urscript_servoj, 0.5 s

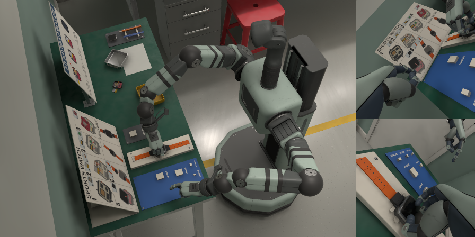R joints 130 -4 8 69 -45 -41 -41, 552 6 29, 1 0 -100, 8 100 0, 12, tips 14 22 90, 15 56 90, 5 37 62, -9 34 55. L joints 157 59 33 112 31 -6 -60, 539 258 100, 28 -12 -95, -86 41 -30, 0, tips 28 -65 79, 24 -92 102, 5 -34 53, -9 -32 49. Torso joints 530. Base. Camera 702 841 1647, -15 -50 -85, -92 38 -6
servoj([2.2749, -0.0719, 0.1483, 1.2107, -0.7840, -0.7227, -0.7196]) # right
rq_move(218) # right
set_thumb([0.014, 0.022, 0.090]) # right
set_index([0.015, 0.056, 0.090]) # right
set_middle([0.005, 0.037, 0.062]) # right
set_ring([-0.009, 0.034, 0.055]) # right
servoj([2.7386, 1.0340, 0.5752, 1.9575, 0.5491, -0.1097, -1.0526]) # left
rq_move(255) # left
set_thumb([0.028, -0.065, 0.079]) # left
set_index([0.024, -0.092, 0.102]) # left
set_middle([0.005, -0.034, 0.053]) # left
set_ring([-0.009, -0.032, 0.049]) # left
set_torso([0.530])
set_base([0.000, 0.000, 0.0000])

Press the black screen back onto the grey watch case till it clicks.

servoj([2.2299, -0.0824, 0.1360, 1.2039, -0.7747, -0.6989, -0.7421]) # right
rq_move(216) # right
set_thumb([0.015, 0.022, 0.091]) # right
set_index([0.014, 0.057, 0.093]) # right
servoj([2.7241, 1.0251, 0.5766, 1.9421, 0.5402, -0.1159, -1.0540]) # left
set_thumb([0.028, -0.065, 0.080]) # left
set_ring([-0.009, -0.032, 0.050]) # left
set_torso([0.529])
set_base([0.000, 0.000, 0.0002])
